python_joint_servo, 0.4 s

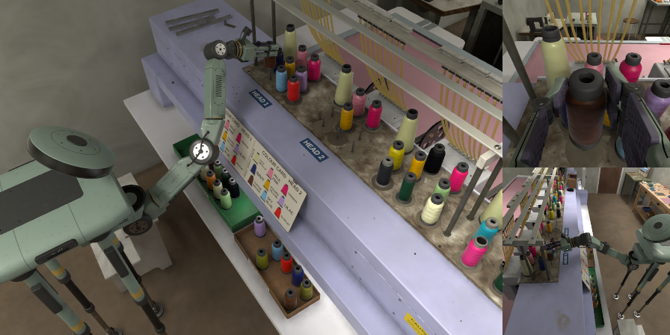R joints 9 117 -54 52 -137 78 36, 957 168 616, 95 1 -32, 1 -100 0, 42. Torso joints 609. Base. Camera 184 -1057 1561, 31 59 -75, 85 -53 -7
arm.servo_j([0.161, 2.035, -0.947, 0.914, -2.392, 1.369, 0.623])
arm.gripper.move(0.042)
torso.move(0.609)
base.move(0.000, 0.000, 0.000)

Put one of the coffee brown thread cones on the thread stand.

arm.servo_j([0.229, 1.959, -0.957, 1.073, -2.407, 1.387, 0.702])
arm.gripper.move(0.020)
